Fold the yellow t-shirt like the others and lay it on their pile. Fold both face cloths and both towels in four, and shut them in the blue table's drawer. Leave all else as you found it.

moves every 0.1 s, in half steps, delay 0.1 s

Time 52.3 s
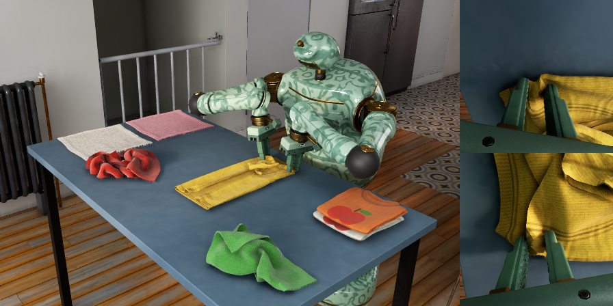C523 R527685671514598489438500421020e467650722 L549686646491598515412499453020e588645576

L498502499
hold
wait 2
R494506492500498500490 L493502496501498498490
R491506489500498500490 L487502494501498498490
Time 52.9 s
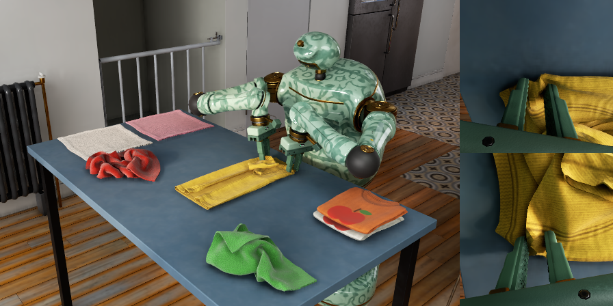C523 R527684670514598490438500421011e467650722 L549686646492599515412500453016e588645576

R492506491500500500494 L489502494500500500492
R497506495498502499494 L495502496500500500495
L499502497500500500500
hold
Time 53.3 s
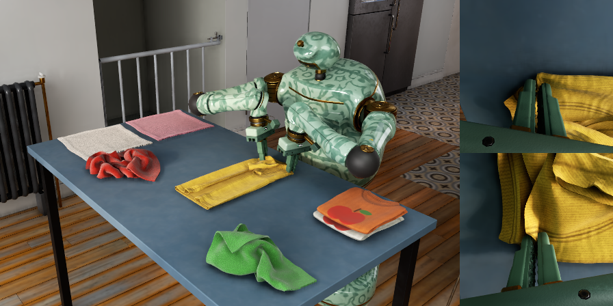C523 R526684669514598489438500421005e467650722 L548686645492598515412500453005e588645576

hold
R498506499500500500490
L500504500500500500490
hold
hold
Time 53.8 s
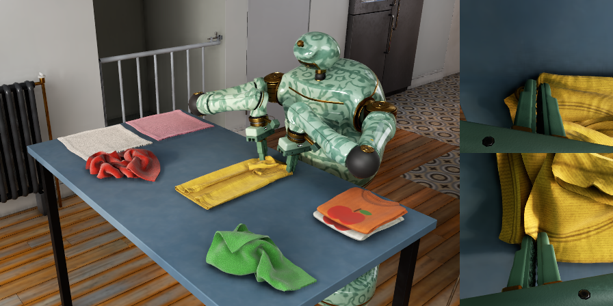C523 R526684669514598489438500421005e467650722 L548686645492598515412500453004e589645576

R496494494 L493492496
R489482490 L489480490
R480468483 L480466483502498501500
R475456479498502499500 L475454479
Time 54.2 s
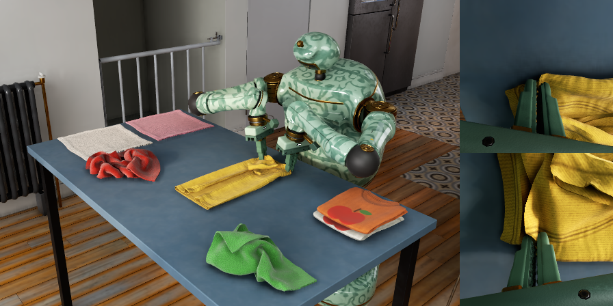C523 R524682668514598489438500421004e466647722 L546683644492598516412500453004e589642576

R473452474 L472450476501498503500
R472452476498504499500 L470452476
R471452474 L471454474500496500500
R471452474500506500500 L471454474500494500500
